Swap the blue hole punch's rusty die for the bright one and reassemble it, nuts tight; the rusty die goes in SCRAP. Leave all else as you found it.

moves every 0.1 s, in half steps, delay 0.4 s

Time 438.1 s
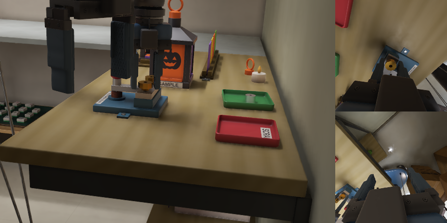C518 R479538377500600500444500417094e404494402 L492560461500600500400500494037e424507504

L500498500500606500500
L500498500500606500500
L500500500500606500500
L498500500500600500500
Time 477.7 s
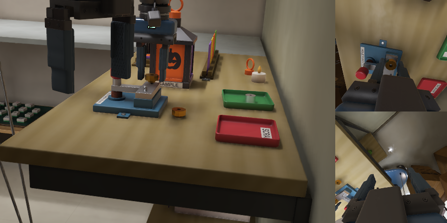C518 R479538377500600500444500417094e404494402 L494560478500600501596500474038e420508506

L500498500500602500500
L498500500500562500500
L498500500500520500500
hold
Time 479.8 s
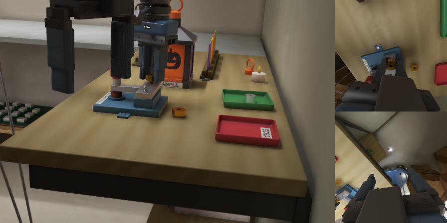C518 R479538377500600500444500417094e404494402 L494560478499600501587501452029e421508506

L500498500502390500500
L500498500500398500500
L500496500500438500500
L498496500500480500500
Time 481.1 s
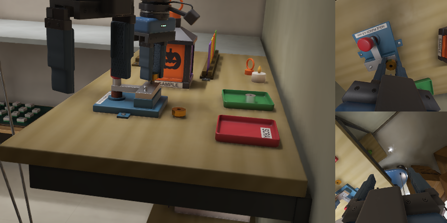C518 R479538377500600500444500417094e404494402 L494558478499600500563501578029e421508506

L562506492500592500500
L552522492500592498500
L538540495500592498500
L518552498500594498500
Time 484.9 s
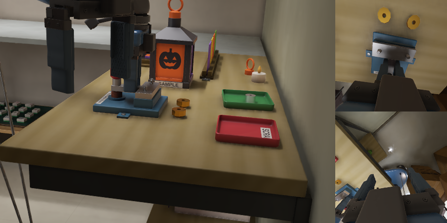C518 R479538377500600500444500417094e404494402 L484564471500600499484499401019e414507510

hold
L500502500
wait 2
L500490500
L500476500
L500466500
L499462496
L497460478
L495462458
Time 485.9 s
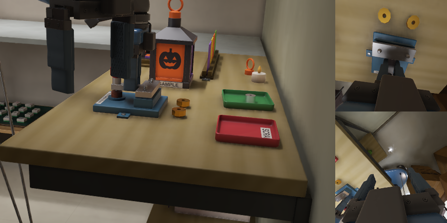C518 R479538377500600500444500417094e404494402 L484563471500600499484499401019e414507510

L491474432
L490488410
L488498402
L489508406
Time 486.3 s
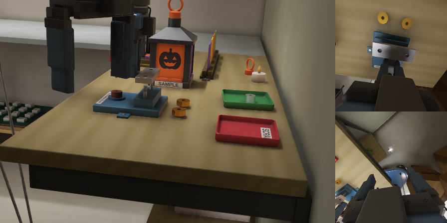C518 R479538378500600500444500417094e404494402 L484555468500600500484500401019e415507509

L490530420
L493554440
L497568468
L498570490500500500500
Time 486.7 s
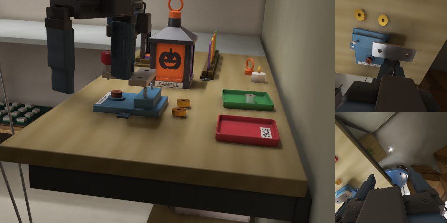C518 R479538377500600500444500417094e404494402 L482553448500600500484500401019e423507503

L500556500
L500538502
L500524502
L500516500500500500517
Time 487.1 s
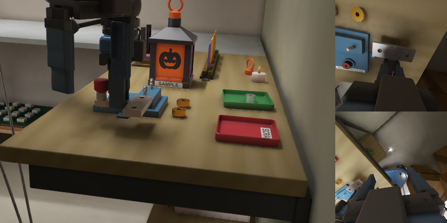C518 R479538377500600500444500417094e404494402 L481565437500600500484500401019e427507497

hold
L498502502
hold
hold
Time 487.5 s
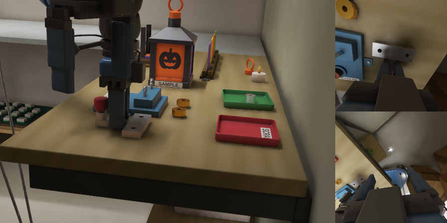C518 R479538377500600500444500417094e404494402 L481573437500600500484500401019e428506497

L500500500
hold
hold
L500482500
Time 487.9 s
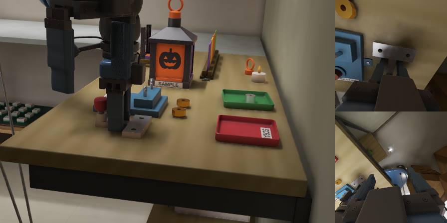C518 R479538377500600500444500417094e404494402 L481574437500600500484500401036e428506497

L500464500
L500442500
L499428506
L495434532
L490450564
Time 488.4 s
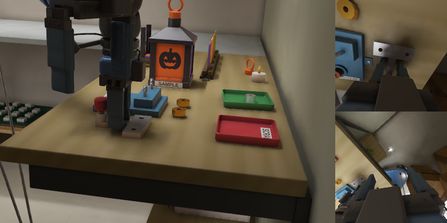C518 R479538377500600500444500417094e404494402 L481571437500600500484500401036e428506497

L489472587
L489490597
L487500597
L486506593
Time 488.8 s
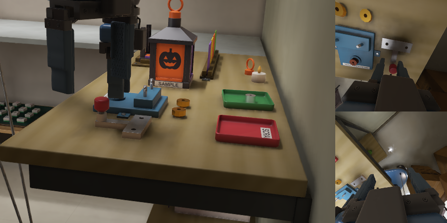C518 R479538377500600500444500417094e404494402 L480557442500600500484500401036e426507499

L490522574
L493536551
L496538526
L500532508
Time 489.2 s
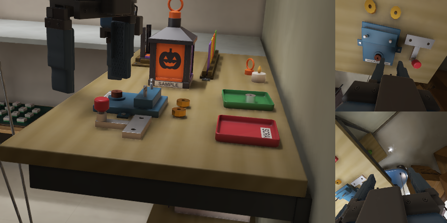C518 R479538378500600500444500417094e404494402 L477555463500600500484500401036e415507510

L500518500
hold
hold
hold
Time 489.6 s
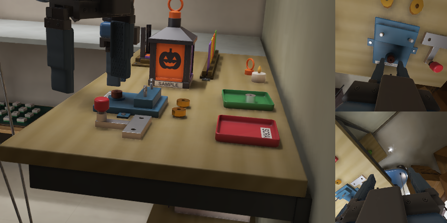C518 R479538377500600500444500417094e404494402 L475562472500600500484500401036e408507514

L500510502
L500520502
L500520500
L500516500
hold
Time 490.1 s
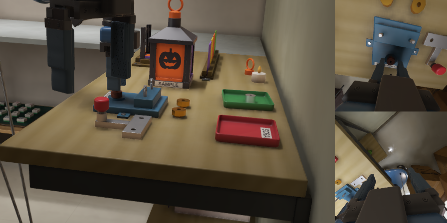C518 R479538377500600500444500417094e404494402 L476563472500600500484500401036e408507514

L500502500
L500500500500500500479
hold
hold
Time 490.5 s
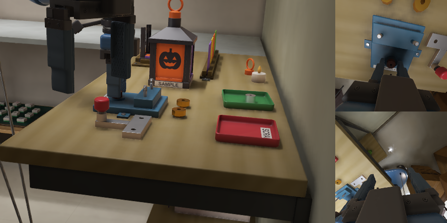C518 R479538377500600500444500417094e404494402 L476568472500600500484500401036e407507514

hold
hold
hold
hold
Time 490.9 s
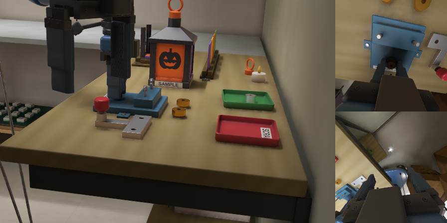C518 R479538377500600500444500417094e404494402 L476568472500600500484500401025e408507514

L500500500500500500490
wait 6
L500490500
L500482500
L500474500
L500470500
L502466500
L511460493
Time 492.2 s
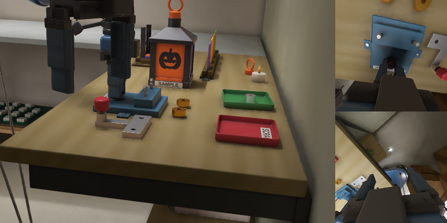C518 R479538377500600500444500417094e404494402 L476568472500600500484500401023e408507514

L536462479
L561468463
L578482454
L585494450
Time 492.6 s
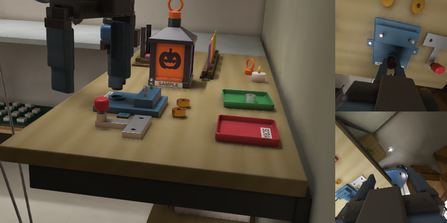C518 R479538377500600500444500417094e404494402 L476561472500600500484500401023e408507514

L587498449
L585498450
L585498450
L585498450
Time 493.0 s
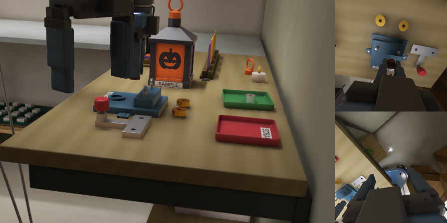C518 R479538377500600500444500417094e404494402 L488555465500600500484500401023e420508506

L585498450
L585498450
L585500450
L582506453
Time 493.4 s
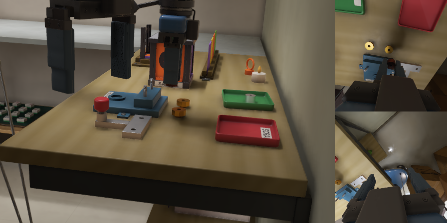C518 R479538377500600500444500417094e404494402 L508555454499600501484500401023e440504495

L565524463
L545540473
L522540487
L505532497
